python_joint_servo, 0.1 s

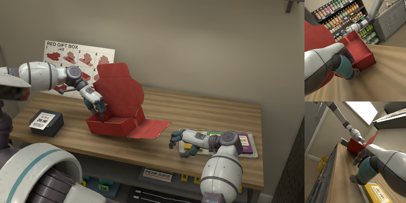R joints 60 46 -22 79 119 -86 -78, 707 -309 52, 1 54 -84, 3 84 54, 40, tips 21 28 153, 30 88 154, 5 88 155. L joints 104 49 -92 84 143 -57 -85, 733 137 43, -4 -36 -93, 8 93 -36, 0, tips 23 -46 152, 26 -69 153, 9 -56 77. Torso joints 440. Base. Camera -255 -677 1057, 72 38 -59, 48 -88 2
right.servo_j([1.046, 0.810, -0.376, 1.383, 2.083, -1.500, -1.355])
right.gripper.move(0.040)
right.move_thumb(0.021, 0.028, 0.153)
right.move_index(0.030, 0.088, 0.154)
right.move_middle(0.005, 0.088, 0.155)
left.servo_j([1.811, 0.849, -1.608, 1.463, 2.494, -0.998, -1.479])
left.gripper.move(0.000)
left.move_thumb(0.023, -0.046, 0.152)
left.move_index(0.026, -0.069, 0.153)
left.move_middle(0.009, -0.056, 0.077)
torso.move(0.440)
base.move(0.000, 0.000, 0.000)

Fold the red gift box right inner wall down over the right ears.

right.servo_j([1.043, 0.808, -0.376, 1.388, 2.082, -1.496, -1.354])
right.gripper.move(0.041)
right.move_thumb(0.021, 0.028, 0.154)
right.move_index(0.030, 0.088, 0.155)
left.servo_j([1.810, 0.833, -1.604, 1.437, 2.495, -1.039, -1.496])
left.move_thumb(0.024, -0.070, 0.143)
left.move_index(0.029, -0.049, 0.144)
left.move_middle(0.009, -0.056, 0.080)
base.move(0.000, 0.000, -0.001)
